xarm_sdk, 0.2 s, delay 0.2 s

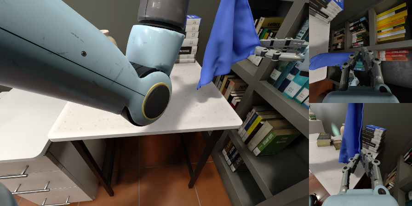R 628 77 965, 20 97 -14, 97 -17 18, 3. L 609 207 1155, 91 -4 -42, 37 -43 83, 3. Head 40 41. Camera 139 54 1101, 58 49 -66, 64 -77 0
right.set_servo_cartesian([627.8, 76.8, 964.7, 128.9, -76.8, 130.3])
right.set_gripper_position(21)
left.set_servo_cartesian([608.7, 206.6, 1155.2, 116.9, -22.0, 77.0])
left.set_gripper_position(25)
head.move(40.0, 41.0)

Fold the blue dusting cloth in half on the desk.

right.set_servo_cartesian([621.2, 75.5, 972.4, 119.0, -64.1, 143.4])
right.set_gripper_position(0)
left.set_servo_cartesian([586.7, 245.0, 1125.3, 107.8, -29.6, 81.5])
left.set_gripper_position(48)
